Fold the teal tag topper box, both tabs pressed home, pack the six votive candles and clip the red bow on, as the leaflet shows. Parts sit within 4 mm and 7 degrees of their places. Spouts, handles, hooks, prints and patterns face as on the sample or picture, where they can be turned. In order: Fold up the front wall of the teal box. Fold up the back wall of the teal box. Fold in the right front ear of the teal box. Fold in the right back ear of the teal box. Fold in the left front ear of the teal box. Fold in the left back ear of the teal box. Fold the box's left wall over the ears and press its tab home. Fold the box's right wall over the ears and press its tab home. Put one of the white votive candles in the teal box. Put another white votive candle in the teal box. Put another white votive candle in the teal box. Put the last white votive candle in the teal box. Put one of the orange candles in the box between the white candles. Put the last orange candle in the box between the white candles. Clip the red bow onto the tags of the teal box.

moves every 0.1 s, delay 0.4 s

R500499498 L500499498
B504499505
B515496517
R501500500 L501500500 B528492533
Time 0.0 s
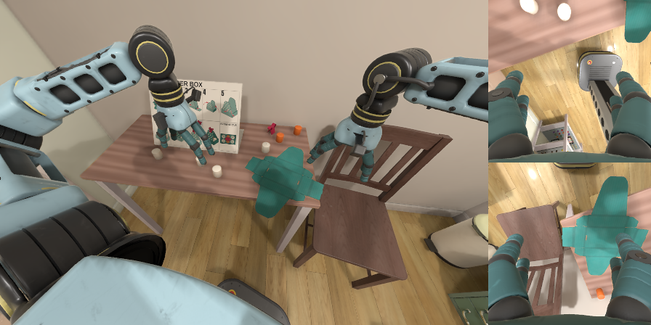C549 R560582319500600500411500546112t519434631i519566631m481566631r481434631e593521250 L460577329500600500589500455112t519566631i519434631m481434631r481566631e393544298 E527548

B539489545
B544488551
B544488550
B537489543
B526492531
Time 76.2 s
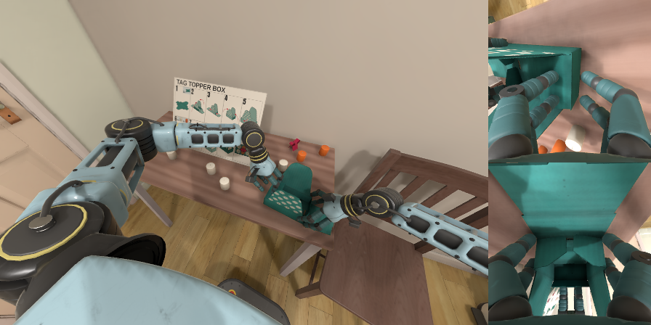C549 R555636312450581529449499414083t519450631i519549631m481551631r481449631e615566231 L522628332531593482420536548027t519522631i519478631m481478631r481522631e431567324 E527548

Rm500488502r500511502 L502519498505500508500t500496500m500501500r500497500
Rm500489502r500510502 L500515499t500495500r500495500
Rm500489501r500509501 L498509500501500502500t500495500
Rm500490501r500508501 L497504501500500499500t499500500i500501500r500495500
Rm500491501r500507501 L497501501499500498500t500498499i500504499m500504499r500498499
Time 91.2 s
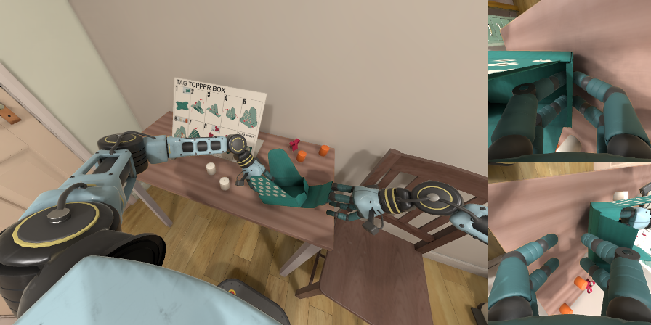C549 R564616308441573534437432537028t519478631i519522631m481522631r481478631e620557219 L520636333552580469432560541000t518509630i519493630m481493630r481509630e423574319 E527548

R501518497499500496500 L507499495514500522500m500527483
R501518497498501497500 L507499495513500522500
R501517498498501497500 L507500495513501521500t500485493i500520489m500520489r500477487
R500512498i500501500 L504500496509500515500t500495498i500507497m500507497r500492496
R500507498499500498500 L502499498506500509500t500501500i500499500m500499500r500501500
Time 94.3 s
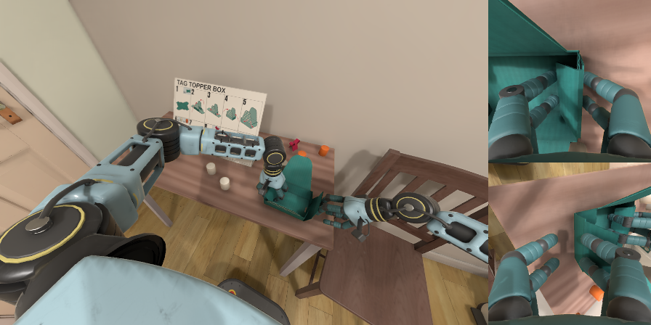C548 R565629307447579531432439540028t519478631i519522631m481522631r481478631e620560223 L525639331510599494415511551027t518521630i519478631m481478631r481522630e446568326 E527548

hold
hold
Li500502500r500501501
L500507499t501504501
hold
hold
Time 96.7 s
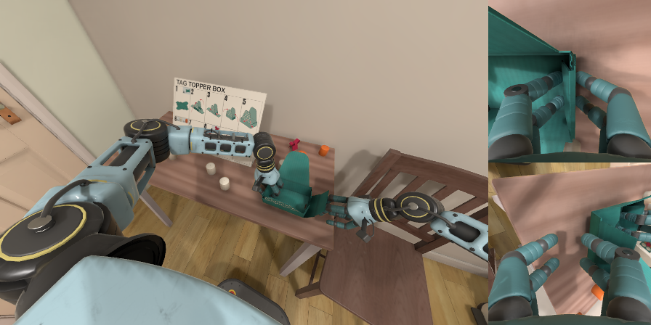C549 R568630307446579530431439539028t519478631i519522631m481522631r481478631e619560221 L522637332519598489415522548012t519513630i519485630m481487630r481514630e438568325 E527548

hold
hold
hold
R499499498
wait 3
L499500500
hold
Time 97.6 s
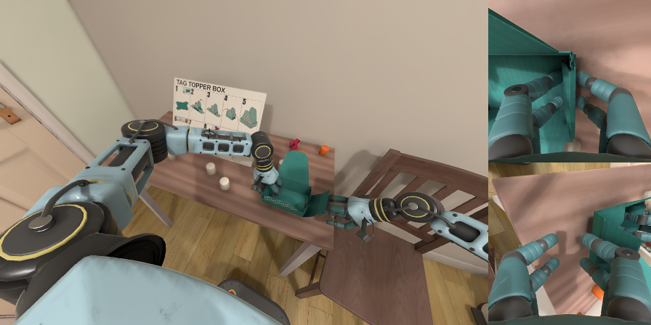C549 R568630307446579530431439539028t519478631i519522631m481522631r481478631e619560221 L522637332521597488416524548012t519513629i519486630m481487630r481514630e437568324 E527548

hold
R507483493496500493500t500494500i500506500m500506500r500495500
R514465487492501487500r500494500
R520451483490501481500
R522449482490499479500t500496500i500505500m500505500r500495500
R517461487500482479500t500485500i500515500m500515500r500485500 L501500498502501502500
R510477492510462481500t500474500i500526500m500526500r500474500e499487501 L502502497504501504500
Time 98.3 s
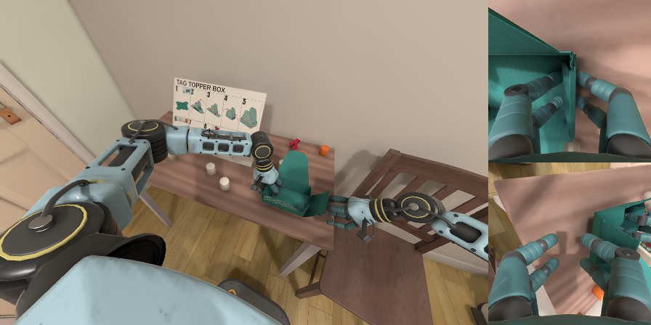C549 R568629306447580529431440539030t519477631i519523631m481523631r481477631e620559221 L522637332521597488416524548012t519513629i519486630m481487630r481514630e437568324 E527548

R504490496517446484500t500466500i500535500m500535500r500465500e499497503 L504503497505502506500
R501497498521438485500t500466493i500539492m500539492r500461492e500501501 L505503496505502507500
R500499499522435486500t500469488i500534488m500534488r500467488 L505503496505502507500
R499499499523434486500 L504503496505502507500
R499499499523433486500t500490494i500511493 L503503496504502505500
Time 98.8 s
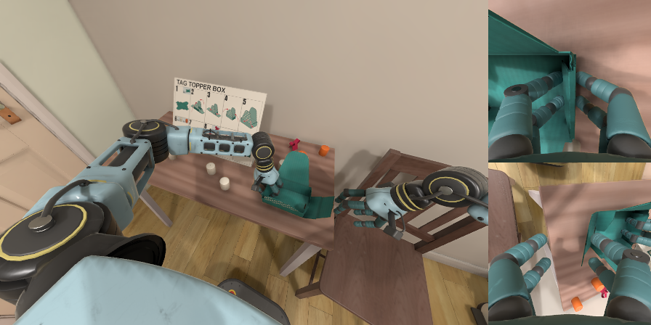C549 R576613300467592520410463523074t519453632i519544632m481544632r481456632e620548219 L523638332518598490415521549012t519513629i519486630m481487630r481514630e439568325 E527548

R497501500522437486500m500504497 L501501498
R488509506514453488500
R478517512505473489500e491499532
R469524518499488490500 Le503498501
R465528520496496490500
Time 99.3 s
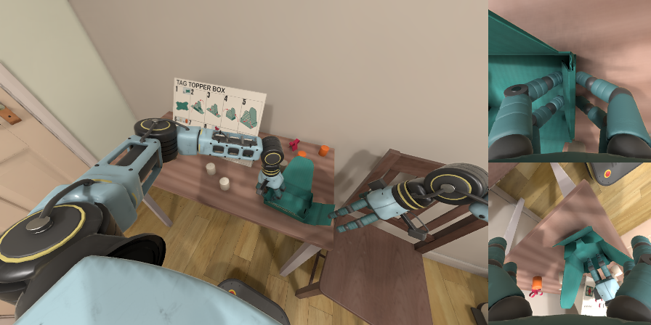C549 R576613300468593519420484442112t519417621i519582622m481582622r481419622e620550219 L524639331510599496415511552012t519513629i519486630m481487630r481514630e444568325 E527548

R465531520495499490500
R466533518495500490500
R471537515495500490500
R477538512496501491500t500506504i500494505m500494505r500506504
R485529507497501493500t500512507i500487508m500487508r500512507
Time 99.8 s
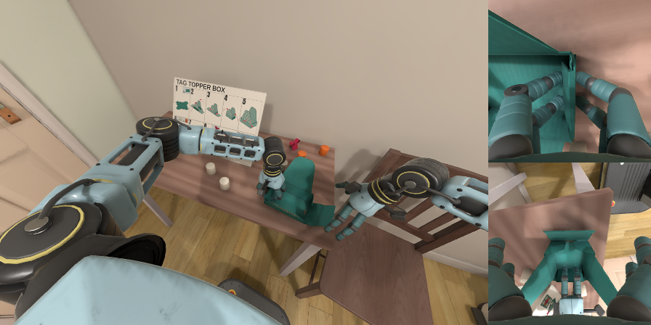C549 R568619305474596515449500414112t519417620i519583620m481583620r481417621e617550230 L524639331509600497416509553012t519513629i519486630m481487630r481514630e445567326 E527548

R492515503t500511507i500489507m500489507r500511507
R497504500t500512507i500486507m500486507r500512507
R499499498t500511505i500488505m500488505r500511505
R500497498t500511503i500489503m500489503r500511503
R500496499t500511501i500488501m500498500r500503501
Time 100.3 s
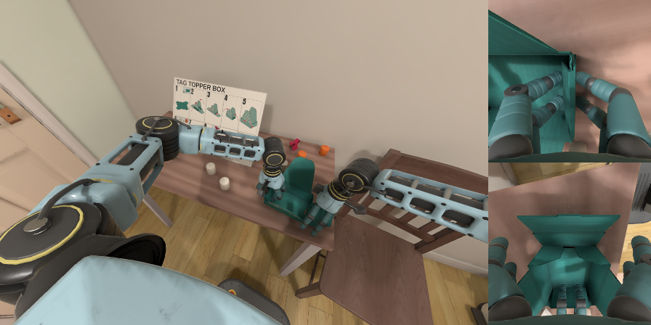C549 R558634311487599507449500414112t519425625i519576625m481576626r481424625e606554248 L524639330509600496416509553012t519513629i519486630m481487630r481514630e445567325 E527548

R500496499t500502501i500496502m500493503r500501501
R500496499t500502502i500493503m500487505r500507503
R500496499t500505503i500488504m500480506r500514505
Rt500509502i500485503m500479505r500518505
R500497499i500488502
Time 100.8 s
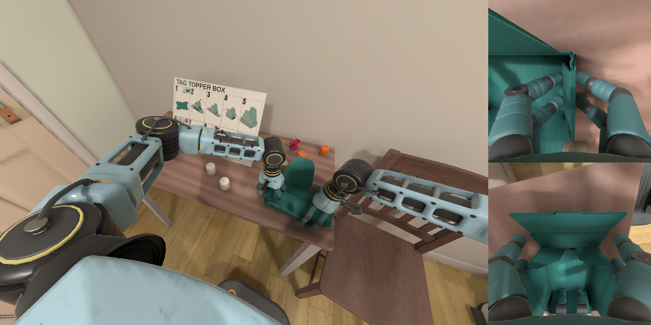C549 R557634311488599507449500414104t519440631i519561631m481567629r481432629e606554248 L524639331509600496416509553012t519513629i519486630m481487630r481514630e445567326 E527548

Ri500493501m500480505
Ri500496500m500480504r500517505
hold
Ri500498500
R500499500
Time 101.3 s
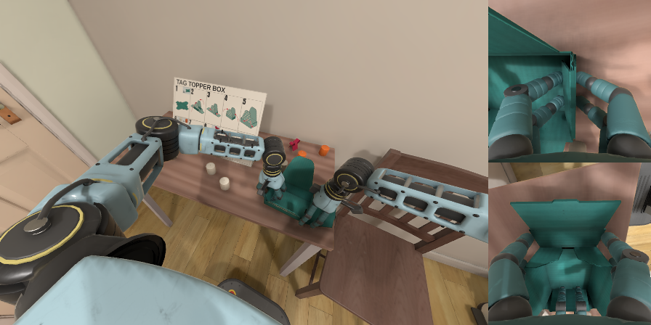C549 R557633311488599507449500414083t519448634i519547635m481564631r481432629e606553248 L524639331509600496416510553012t519513629i519486630m481487630r481514630e445567325 E527548

hold
hold
hold
hold
hold
hold
hold
hold
hold
hold
hold
hold
hold
Lt500495499m500513494
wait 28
Lt500494498
L500499499498499498500t500497499i500506498m500506498r500493498
L500498500495498494500t500501500i500501500m500501500r500501500
R500500499500500501500 L500496500494497493500t500502500i500498500m500498500r500502500
R500501499501500502500 L501493499496498495500t500504500i500496500m500496500r500504500
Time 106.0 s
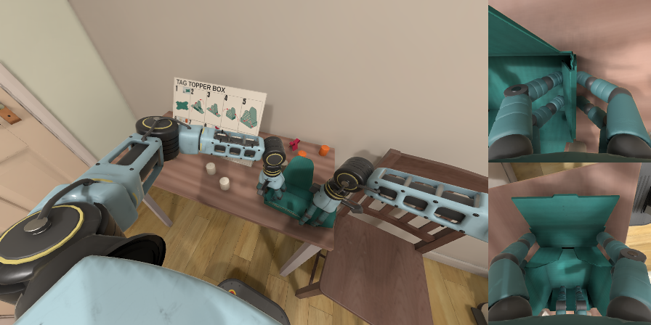C549 R557633311488599507449500414078t519449634i519543635m481563631r481432629e606553248 L524639331509600496416509553012t519514630i519486630m481487630r481515630e445567325 E527548

R500503498 L501490499499499498500t500507500i500493500m500493500r500507500
R500504498501500503500t500505499i500496498m500484500r500514504 L502489498501500501500t500508500i500492500m500492500r500507500
R501504498501500502500i500496499m500488500r500512504 L502490498t500507501i500494501m500493501r500507501
Rt500505499i500495498m500489499r500512502 Lt500503501m500497501r500503501
Rm500489500r500512502 Lt500500501i500499501r500500501
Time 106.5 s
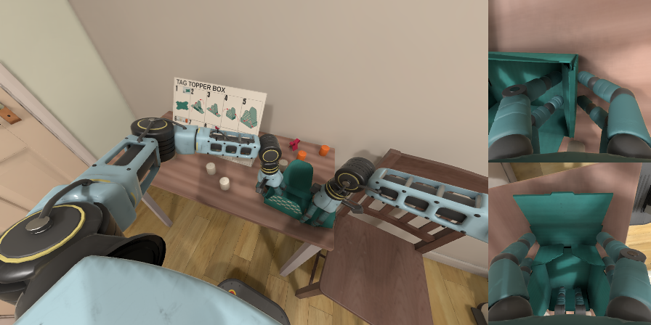C549 R558633311487599507449500414077t519449634i519543635m481551634r481442633e606553248 L525638331515599491415517550019t519518630i519482630m481483630r481519630e442568325 E527548

Ri500499500 Lr500499500
Rt500492498i500516497m500505497r500500497
Rm500506497
Rm500506497r500503496
Rm500504498
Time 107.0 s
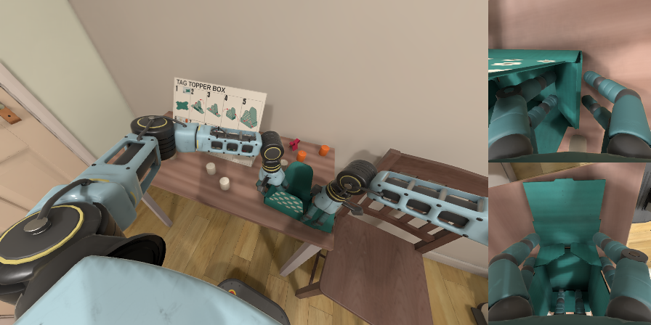C549 R558634311485598509449500414066t519455633i519537633m481549633r481445634e607554247 L525635330514599492415516550033t519525631i519476631m481476631r481525631e443566326 E527548

Ri500503500m500502499r500503498
Rt500499500m500499500r500502499
Rm500498501
Rt500503500i500495501m500492502r500509502 L499500499500500501500t500497499i500504499m500505499r500496499
Rt500507500i500489501m500487502r500514502 L498501499501501502500t500493498i500509498m500510497r500491498
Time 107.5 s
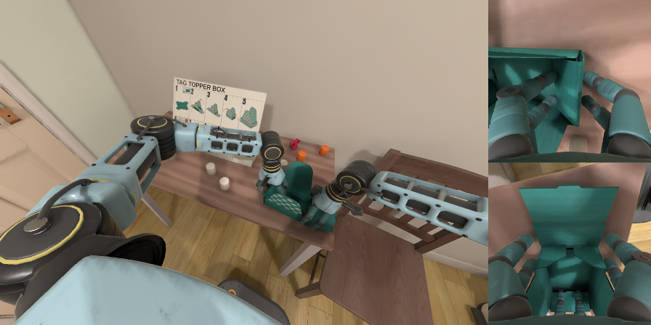C549 R558634311485599508449500414089t519447631i519553631m481556630r481446630e607555247 L525635330514599492415516550032t519524631i519476631m481476631r481524631e443566325 E527548

Rt500510501i500483501m500481502r500519502 L497502500
Rt500499500i500501499m500496500r500500501 Lt500494499i500508498m500509498r500492498
Rt500497500 L498501500500500499500t500495499i500507498m500507498r500492498
Rm500496500r500500501 L498501500t500494499i500508498m500508498r500491497
Rm500496501 L498501500499500498500t500494499i500508498m500508498r500490497
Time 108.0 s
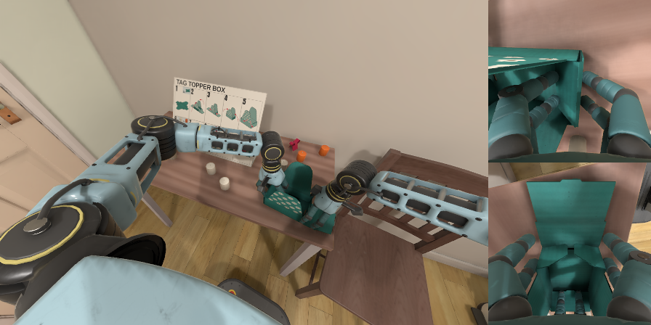C549 R558634311485599508449500414080t519451631i519547632m481553631r481450630e607555247 L525635330512599493415514551024t519520630i519480630m481481630r481520630e443566325 E527548

Rm500496501r500503501 L498501500t500494499i500508498m500508498r500490497
Rt500497500i500503500m500498501r500501501 L498501500t500494499i500508498m500508498r500489497
Rm500499501 L498501500499500499500t500494498i500508497m500508497r500489496
L497501500499500498500
L496501501i500508497m500508497
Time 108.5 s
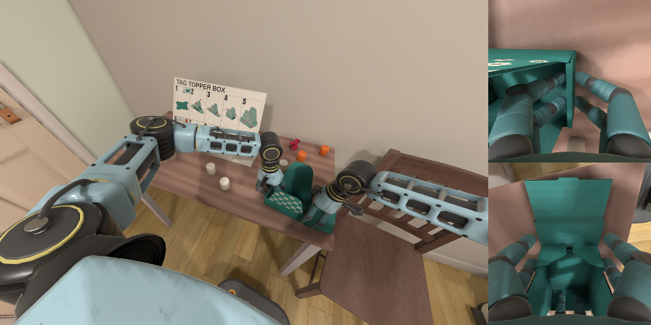C549 R558634311485599508449500414084t519450631i519550631m481552631r481447631e607555247 L524636331513599492415515551007t519512629i519489628m481490628r481512629e442567325 E527548

hold
L497500501499500499500
Lr500491497
hold
Li500509496m500509496
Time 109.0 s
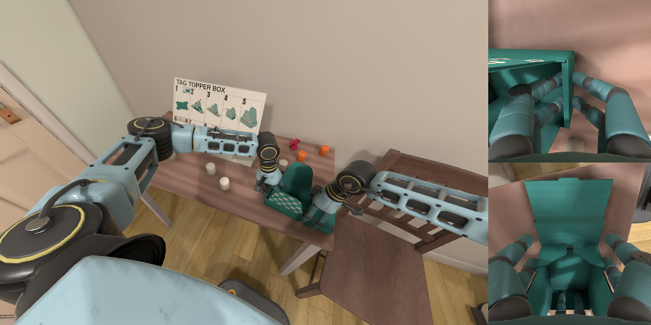C549 R558634311485599509449500414089t519447631i519552631m481553631r481447631e607555247 L523636331515598491416517551003t519509628i519491628m481491628r481509628e441567325 E527548

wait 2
L499502499502500502500
Rr500502500 L499503499503500505500
L500505499504500507500
L500506499504500508500
Rr500501499 L500508498505500508500
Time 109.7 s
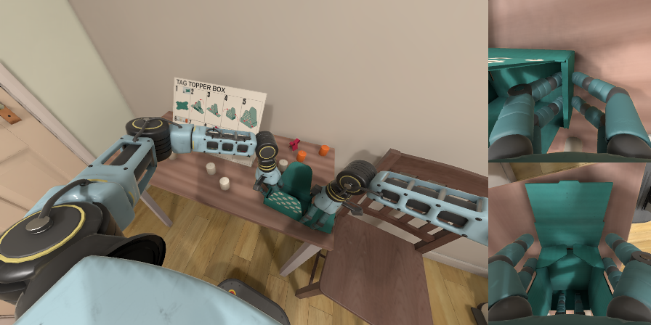C549 R558634311485599508449500414089t519447631i519552631m481553631r481447631e607555247 L523636332516598491416518550003t519509628i519490629m481491629r481509629e440567325 E527548

L500509498505500508500
hold
Rm500497500
hold
Rr500502501
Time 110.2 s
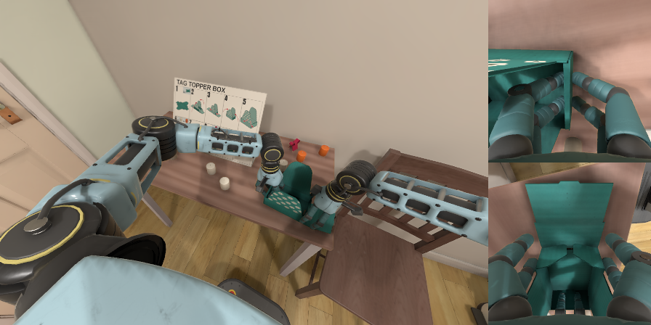C548 R558634311485599509449500414089t519447631i519552631m481553631r481447631e607555247 L523637332508600496414509551002t519509628i519491628m481491629r481509629e444567326 E527548

Rm500498500
Rr500502501
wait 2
L499503499
L499502499t500498500i500507498m500506498r500494498
L499501499t500499500i500502499m500502499r500498499
Lt500501500i500499500m500499500r500501500
Lt500503500i500497500m500497500r500503500
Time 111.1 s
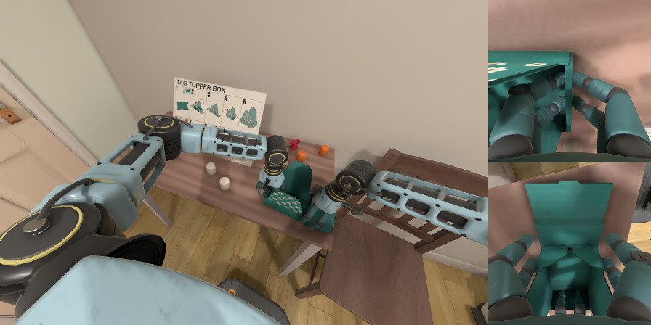C548 R558634311485599509449500414089t519447631i519552631m481553631r481447631e607555247 L523638332503600499414504551002t519509628i519491628m481491628r481509629e447566326 E527548

Lt500504500i500496500m500496500r500504500
hold
hold
Rr500502501
L500499499
L500495499498500498500
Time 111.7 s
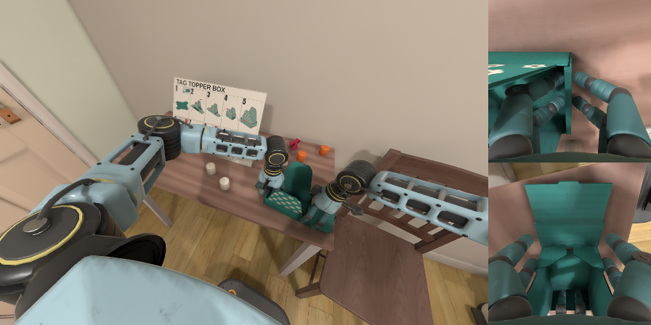C549 R558634311485599508449500414089t519447631i519552631m481553631r481447631e607555247 L523638331503600499414503551009t519512629i519487629m481487629r481512629e446566326 E527548

L499489500496500495500
L499485500495500492500
Rm500498501 L498482500495500491500
L497476500496500491500e483491500
L495472502496500493500
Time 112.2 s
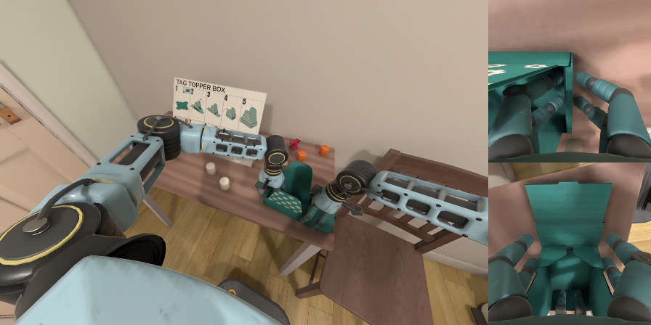C549 R558634311485599508449500414089t519447631i519552631m481553631r481447631e607555247 L523637331505600497414506551012t519514629i519485629m481486629r481514629e445566326 E527548

Rr500503500 L490477505496500494500i500501499
L486488508496500495500m500501500
L487496507498500496500i500502499
Rm500499500r500501500
Rm500501499r500499499
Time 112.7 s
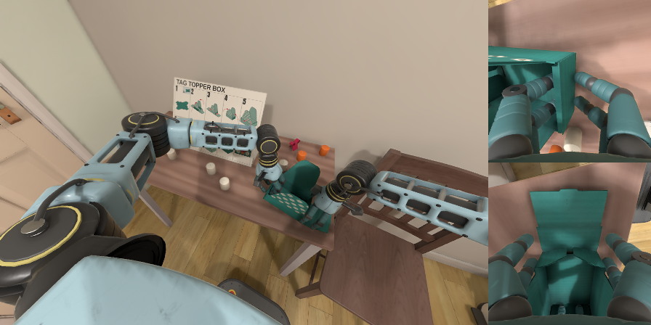C549 R558634311485599508449500414089t519447631i519552631m481554631r481446631e607555247 L522629332515598492415517551012t519514629i519485629m481486629r481514629e439564325 E527548

hold
Rr500498500 Lm500501499
Rr500499500
Rt500494499i500506500m500506500r500494500
Rt500482497i500518498m500518498r500482498 Lm500501499r500499500
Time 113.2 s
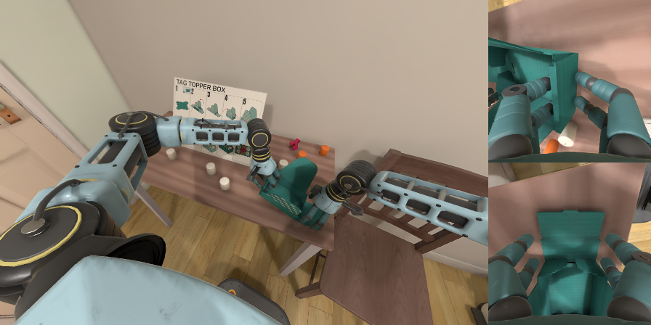C549 R558634311485599508449500414089t519447631i519552631m481552631r481448631e607555247 L519627334519598489416522550012t519514629i519486628m481486629r481514629e434563325 E527548

Rt500483497i500519497m500518497r500482497 Lt500499499i500502500
Rt500488497m500513497
Rt500495498i500506498
Li500501500m500501500
L499500499t500505502i500497502m500497502r500502501
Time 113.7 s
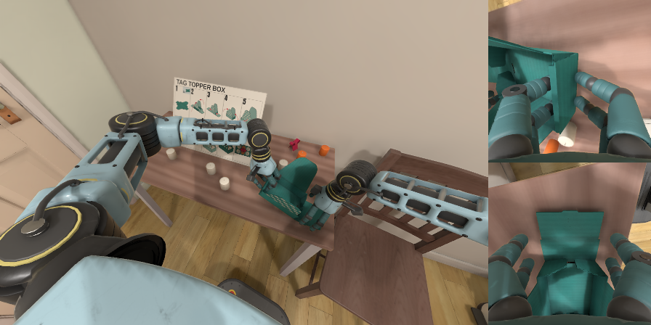C549 R558634311485599508449500414110t519436630i519563631m481563630r481437631e607555247 L519627334519598489416522550012t519514629i519486628m481486628r481514629e434563325 E527548

L500505498t500501501i500503500m500502500r500496499
L502510498t500496500i500509497m500509498r500490497
L503513497500500501500t500493498i500512495m500512496r500487495
L505514496t500493498i500511496m500511496r500488496
R498499500 L505514496t500494498m500510496
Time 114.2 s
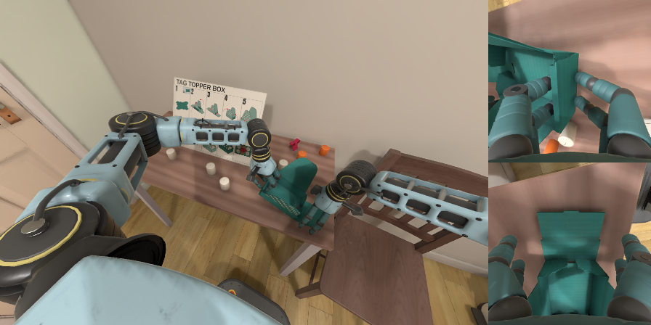C549 R558634311485599508449500414112t519428628i519572628m481571628r481429628e607555247 L519627334519598489416522550014t519515629i519485629m481485629r481514629e434563325 E527548

R497498500 L506515495i500506498m500508497
R496498501 L507514494r500490496
R496498501 L507513494501500501500
L506509496i500506498
hold
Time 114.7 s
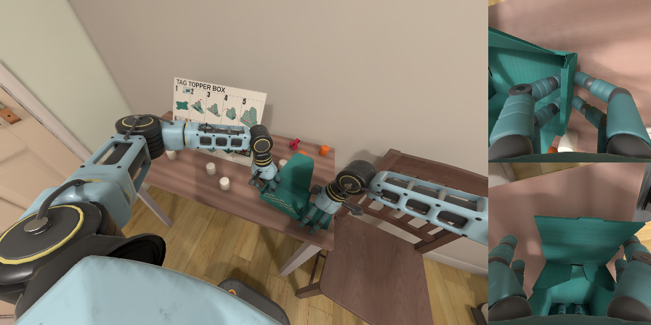C549 R557634311485599508449500414112t519428628i519572628m481571628r481429628e607555247 L520633333518598489416521550003t519512629i519492627m481490628r481509629e436565325 E527548

hold
Li500504499
Rm500498501 L500499498t500494498
hold
Rt500505503i500492503r500506503
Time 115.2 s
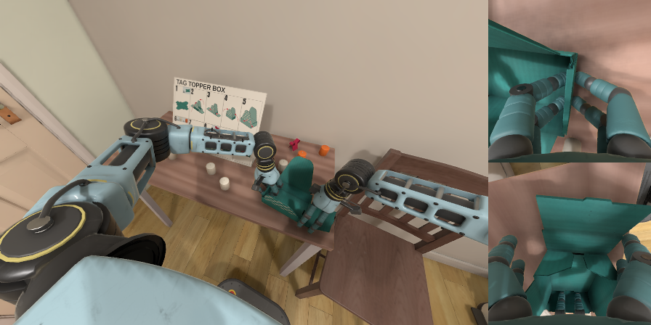C549 R556634311485599508450500414112t519428628i519572628m481573627r481429628e607554247 L522637332517598490416520550003t519512629i519493627m481491628r481509629e439567325 E527548

R499498499t500511504i500486503m500499501r500512503 L501500498501497501500
R499497499t500511503r500512503 L503500497503495502500
Rt500511501i500503499m500499500r500512501 L504501496504493504500
R500498500t500512500m500499500r500512500 L504501496504492504500r500489495
Rt500502501i500495502m500494503r500502501 L503501496503494503500
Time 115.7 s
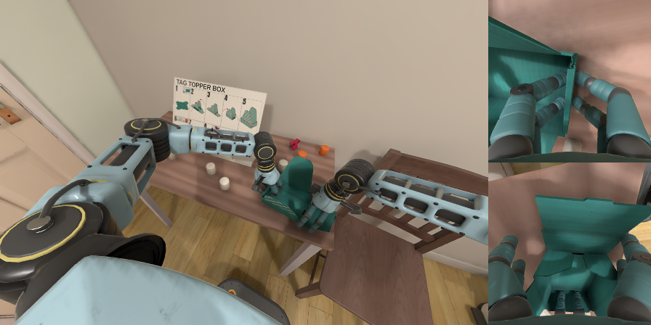C549 R556634311485599508450500413112t519430629i519569629m481573627r481431629e607554247 L522637332517598490416520550003t519512629i519493628m481491628r481509629e439568325 E527548

Rt500501501i500485503m500488505r500505502 Lt500493497i500502499
Rt500503502i500477504m500481507r500511503
Rt500508502i500478503m500478507r500517503
Rr500515502 Li500503499
Rt500508500i500483500m500488503r500517501
